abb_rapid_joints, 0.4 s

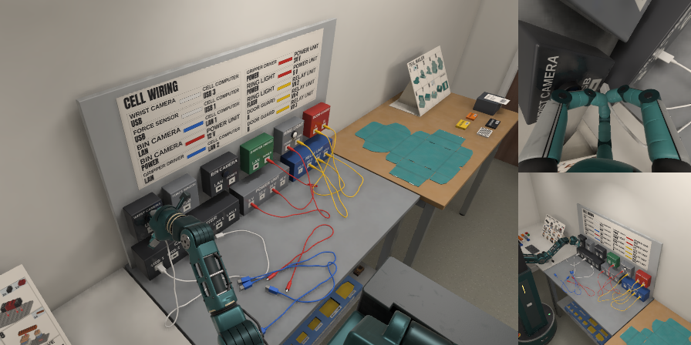R joints 107 60 67 22 -49 165, -83 -717 178, 2 -65 -76, 5 76 -64, 0, tips 0 -4 137, 9 5 142, -9 5 142. Torso joints 485. Base. Camera 258 8 976, -58 -54 -61, -69 73 1
MoveAbsJ [107.5,59.8,66.7,21.6,-49.1,165.2], vmax, fine, tool0;
g_MoveTo 0.0;
Set_thumb [0.0,-3.7,137.2];
Set_index [8.9,5.1,141.6];
Set_middle [-8.9,5.1,141.6];
Set_torso [485.4];
Set_base [0.0,0.0,0.0];

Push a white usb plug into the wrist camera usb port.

MoveAbsJ [107.0,64.9,59.5,19.5,-54.2,166.2], vmax, fine, tool0;
g_MoveTo 13.3;
Set_thumb [0.0,7.2,126.0];
Set_index [-16.3,-9.6,118.0];
Set_middle [16.3,-9.6,118.0];
